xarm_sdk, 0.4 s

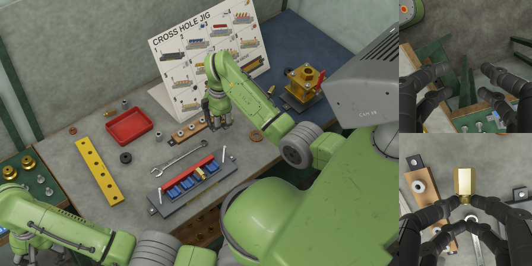R 579 -139 69, 1 0 -100, -98 21 -1, 10, tips 18 -13 146, 18 13 146, -18 5 145, -18 -5 145. L 476 487 134, 0 0 -100, 40 92 0, 35, tips 18 26 147, 18 -25 146, -18 -26 146, -18 25 146. Base. Camera -101 474 1210, 48 -38 -79, -62 -79 1
right.set_servo_cartesian([578.8, -139.2, 68.6, -179.6, -0.1, -102.3])
right.set_gripper_position(70)
right.move_thumb(18.0, -13.2, 145.9)
right.move_index(18.4, 13.1, 145.6)
right.move_middle(-18.4, 5.5, 145.3)
right.move_ring(-18.4, -4.9, 145.4)
left.set_servo_cartesian([476.4, 486.6, 133.7, -179.9, -0.1, 156.7])
left.set_gripper_position(239)
left.move_thumb(18.2, 26.0, 146.6)
left.move_index(18.4, -25.4, 146.3)
left.move_middle(-18.4, -25.5, 146.3)
left.move_ring(-18.4, 24.7, 146.1)
base.move(0.0, 0.0, 0.0)

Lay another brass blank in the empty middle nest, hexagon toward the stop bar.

right.set_servo_cartesian([527.3, -52.2, 77.6, -179.9, 0.0, -58.3])
right.set_gripper_position(0)
right.move_thumb(18.1, 0.0, 139.6)
right.move_index(18.4, -6.7, 136.2)
right.move_middle(-18.4, -13.1, 135.1)
right.move_ring(-18.4, 13.6, 134.5)
left.set_servo_cartesian([476.3, 486.6, 133.8, -179.9, -0.1, 156.7])
left.set_gripper_position(237)
left.move_thumb(18.2, 26.1, 146.6)
left.move_index(18.4, -26.0, 146.3)
left.move_middle(-18.4, -25.3, 146.3)
left.move_ring(-18.4, 25.0, 146.2)
base.move(0.1, 0.1, 0.0)
